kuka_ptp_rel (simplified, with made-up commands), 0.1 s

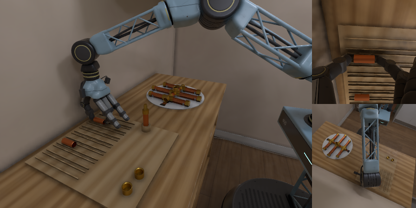R joints 7 56 27 62 -23 68 -153, 913 96 37, -1 1 -100, -99 15 2, 61, tips 0 -43 176, 30 123 159, 0 41 178, -30 123 159. Torso joints 327. Base. Camera 498 631 437, 25 -85 -47, -96 -29 1

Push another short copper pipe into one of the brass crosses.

PTP_REL {A1 -0.01, A2 0.01, A3 -0.01, A4 0.03, A5 -0.01, A6 -0.05, A7 0.02}
GRIP(52.0)
SET_thumb({thumb_x 0.0, thumb_y 2.0, thumb_z 0.0})
SET_middle({middle_x 0.0, middle_y -2.0, middle_z 0.0})
